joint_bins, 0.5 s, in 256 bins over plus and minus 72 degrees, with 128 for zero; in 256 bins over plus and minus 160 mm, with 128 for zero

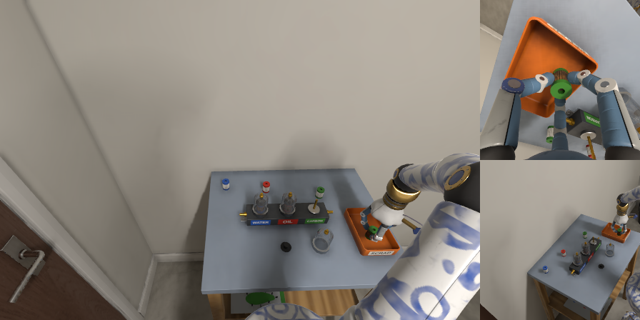R joints 54 39 20 97 -17 47 -120, 436 -309 66, -1 1 -100, -7 100 1, 23, tips 0 -18 146, 17 10 146, -18 11 146. Torso joints 577. Base. Camera 25 148 749, 76 -2 -66, -3 -100 0

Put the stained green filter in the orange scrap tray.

127 133 126 129 126 122 130 15 128 128 128 128 128 128 128 128 128 128 128 128 128
